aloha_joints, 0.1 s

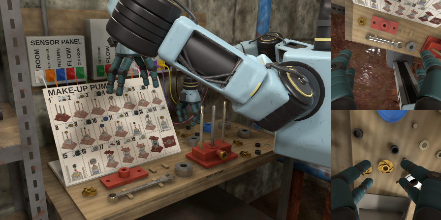R joints 104 28 -118 73 -71 73 43, 569 -180 83, 0 0 -100, -100 8 0, 49, tips 19 -33 131, 19 32 131, -19 32 131, -19 -32 131. L joints 136 48 -115 97 -60 98 -46, 454 233 307, 0 0 -100, 0 -100 0, 112, tips 19 66 131, 19 -66 131, -19 -66 131, -19 66 131. Torso joints 647. Base. Camera -110 757 464, 63 -73 -28, -76 -65 0
[2.374, 0.839, -2.001, 1.686, -1.042, 1.711, -0.802, 1.00, 0.019, 0.066, 0.131, 0.019, -0.066, 0.131, -0.019, -0.066, 0.131, -0.019, 0.066, 0.131, 1.810, 0.494, -2.063, 1.267, -1.247, 1.279, 0.754, 0.44, 0.019, -0.033, 0.131, 0.019, 0.032, 0.131, -0.019, 0.032, 0.131, -0.019, -0.032, 0.131, 0.647, 0.000, 0.000, 0.000]

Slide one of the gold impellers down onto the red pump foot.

[2.374, 0.839, -2.001, 1.685, -1.042, 1.711, -0.802, 1.00, 0.019, 0.066, 0.131, 0.019, -0.066, 0.131, -0.019, -0.066, 0.131, -0.019, 0.066, 0.131, 1.770, 0.475, -2.006, 1.207, -1.274, 1.317, 0.186, 0.44, 0.019, -0.033, 0.131, 0.019, 0.033, 0.131, -0.019, 0.033, 0.131, -0.019, -0.033, 0.131, 0.647, 0.000, 0.000, 0.000]
